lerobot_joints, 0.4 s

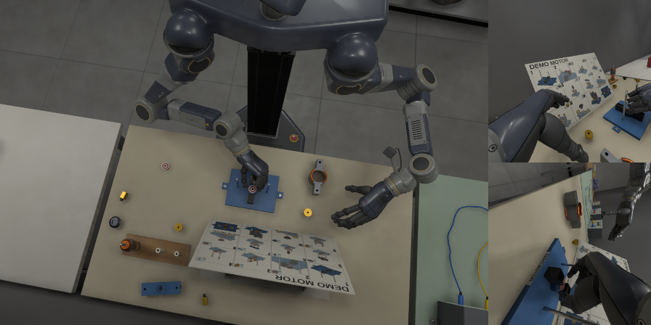R joints 56 36 -117 126 1 -59 -19, 368 11 909, 68 -5 -73, 10 100 2, 19, tips 15 23 124, 15 71 126, 7 43 74, -10 40 66, -22 39 59. L joints 104 62 -86 104 119 -63 -27, 396 285 1013, 6 -62 -78, -88 33 -33, 96, tips 15 12 123, 21 -106 124, 4 -106 125, -13 -107 122, -28 -104 102. Torso joints 590. Base. Camera 600 30 2010, -27 -5 -96, -17 99 -1
{"right_j1.pos": 56.2, "right_j2.pos": 35.6, "right_j3.pos": -117.0, "right_j4.pos": 126.5, "right_j5.pos": 1.3, "right_j6.pos": -59.5, "right_j7.pos": -19.0, "right_grip.pos": 20, "right_thumb_x.pos": 15.1, "right_thumb_y.pos": 23.1, "right_thumb_z.pos": 124.2, "right_index_x.pos": 15.1, "right_index_y.pos": 71.1, "right_index_z.pos": 125.5, "right_middle_x.pos": 6.6, "right_middle_y.pos": 43.1, "right_middle_z.pos": 73.9, "right_ring_x.pos": -10.0, "right_ring_y.pos": 40.4, "right_ring_z.pos": 66.2, "right_little_x.pos": -21.7, "right_little_y.pos": 39.3, "right_little_z.pos": 59.3, "left_j1.pos": 104.3, "left_j2.pos": 62.4, "left_j3.pos": -86.2, "left_j4.pos": 104.1, "left_j5.pos": 119.0, "left_j6.pos": -62.9, "left_j7.pos": -27.3, "left_grip.pos": 100, "left_thumb_x.pos": 15.0, "left_thumb_y.pos": 12.1, "left_thumb_z.pos": 123.1, "left_index_x.pos": 21.1, "left_index_y.pos": -105.7, "left_index_z.pos": 124.2, "left_middle_x.pos": 4.0, "left_middle_y.pos": -106.3, "left_middle_z.pos": 125.3, "left_ring_x.pos": -12.5, "left_ring_y.pos": -106.9, "left_ring_z.pos": 121.6, "left_little_x.pos": -28.1, "left_little_y.pos": -104.4, "left_little_z.pos": 102.2, "t1.pos": 589.7, "forward.pos": 0.0, "left.pos": 0.0, "turn_left.pos": 0.0}

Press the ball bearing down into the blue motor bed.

{"right_j1.pos": 55.5, "right_j2.pos": 35.7, "right_j3.pos": -115.6, "right_j4.pos": 126.4, "right_j5.pos": 2.3, "right_j6.pos": -59.7, "right_j7.pos": -19.5, "right_grip.pos": 8, "right_thumb_x.pos": 15.2, "right_thumb_y.pos": 29.7, "right_thumb_z.pos": 124.2, "right_index_x.pos": 15.2, "right_index_y.pos": 61.1, "right_index_z.pos": 125.6, "right_middle_x.pos": 6.6, "right_middle_y.pos": 43.2, "right_middle_z.pos": 74.1, "right_ring_x.pos": -10.0, "right_ring_y.pos": 40.5, "right_ring_z.pos": 66.3, "right_little_x.pos": -21.5, "right_little_y.pos": 38.8, "right_little_z.pos": 59.5, "left_j1.pos": 104.3, "left_j2.pos": 62.4, "left_j3.pos": -86.2, "left_j4.pos": 104.1, "left_j5.pos": 119.0, "left_j6.pos": -62.9, "left_j7.pos": -27.3, "left_grip.pos": 100, "left_thumb_x.pos": 15.0, "left_thumb_y.pos": 12.1, "left_thumb_z.pos": 123.1, "left_index_x.pos": 21.1, "left_index_y.pos": -105.7, "left_index_z.pos": 124.2, "left_middle_x.pos": 4.0, "left_middle_y.pos": -106.3, "left_middle_z.pos": 125.3, "left_ring_x.pos": -12.5, "left_ring_y.pos": -106.9, "left_ring_z.pos": 121.6, "left_little_x.pos": -28.2, "left_little_y.pos": -104.4, "left_little_z.pos": 102.2, "t1.pos": 589.7, "forward.pos": 0.0, "left.pos": 0.0, "turn_left.pos": 0.0}
